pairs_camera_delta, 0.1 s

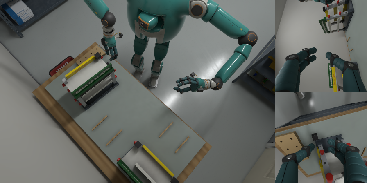R -162 -214 1095, -8 59 81, 59 68 -43, 34, tips 0 -26 146, 12 25 147, -12 25 147. L 211 -29 965, -96 6 -29, -20 59 78, 24, tips 0 21 146, 12 -20 147, -12 -20 147. Base. Camera 1092, 1 -34 -94

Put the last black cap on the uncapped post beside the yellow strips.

R: position x=-18 y=+5 z=+34 rotation rx=+7.1 ry=-7.0 rz=-1.6 grip=+1 thumb thumb_x=+0 thumb_y=+0 thumb_z=+0 index index_x=+0 index_y=+1 index_z=+0 middle middle_x=+0 middle_y=+0 middle_z=+0 | L: position x=+0 y=+0 z=+0 thumb thumb_x=+0 thumb_y=+0 thumb_z=+0 index index_x=+0 index_y=+0 index_z=+0 middle middle_x=+0 middle_y=+0 middle_z=+0 | base forward=+0 left=+0 turn_left=+0.0
